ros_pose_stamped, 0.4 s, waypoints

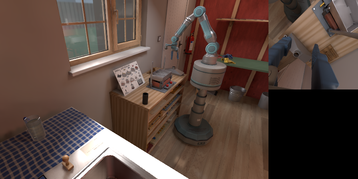R 309 344 268, 0 1 -100, 11 99 1, 64. Base. Camera -1513 1006 822, 87 -8 -48, -8 -100 1
pose: {position: {x: 0.3088, y: 0.3444, z: 0.2685}, orientation: {x: -0.057, y: -0.998, z: -0.005, w: 0.002}}
gripper: {position: 0.0640}
base: {forward: 0.0000, left: 0.0000, turn_left: 0.000}

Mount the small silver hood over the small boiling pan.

pose: {position: {x: 0.4261, y: 0.2846, z: 0.1922}, orientation: {x: -0.270, y: -0.963, z: -0.002, w: -0.004}}
base: {forward: 0.0002, left: -0.0002, turn_left: 0.000}
